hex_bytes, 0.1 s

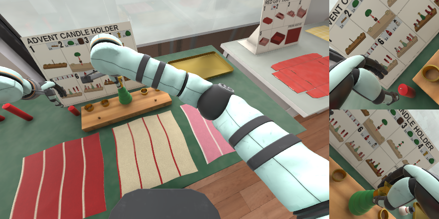R -184 348 359, -1 100 0, -37 0 93, 15, tips 13 23 105, 17 51 105, 3 52 105. L -417 390 311, 0 100 0, 28 0 -96, 43, tips 13 -12 105, 18 -67 106, 3 -67 105. Base. Head 0 42. Camera 497, 0 83 56, 100 0 0

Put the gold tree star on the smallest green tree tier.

7FE7FB7E0800800800FE880080080080080080080080080080080080080080080076B800800800800800800800800800800800800800800
